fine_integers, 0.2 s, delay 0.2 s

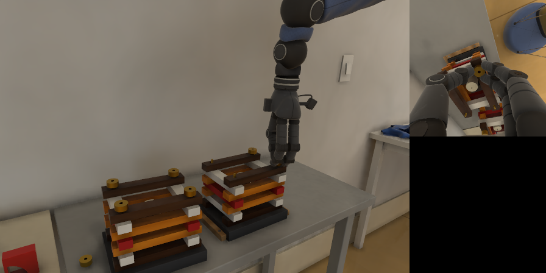R 579 -277 179, 1 1 -100, -75 66 0, 12, tips 0 -18 176, 15 16 178, -15 16 177. Base. Camera 261 379 456, 63 -72 -31, -75 -66 2
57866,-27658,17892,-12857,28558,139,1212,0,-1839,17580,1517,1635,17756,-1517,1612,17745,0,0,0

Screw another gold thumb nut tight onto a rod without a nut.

57747,-27977,17850,-997,31321,99,19,0,-1025,17261,1517,475,17335,-1517,727,17459,-6,-5,0
